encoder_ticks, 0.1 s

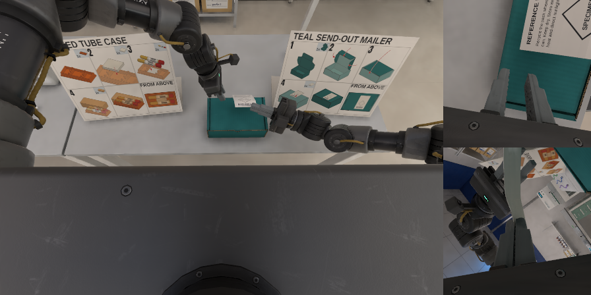R joints 42 50 -98 103 25 27 -13, 447 -112 956, 33 94 6, -42 20 -89, 0. L joints 93 5 -124 87 -38 5 -96, 533 -5 910, 3 -31 -95, -100 -1 -3, 21. Torso joints 822. Base. Camera 105 -1 1490, 35 0 -94, -1 -100 0
2526,2617,933,3215,2336,2350,1896,0,3103,2105,634,3033,1615,2104,954,21,822,0,0,2048

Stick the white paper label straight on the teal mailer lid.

2516,2603,930,3180,2330,2347,1884,0,3103,2105,635,3035,1615,2102,955,21,822,0,0,2048
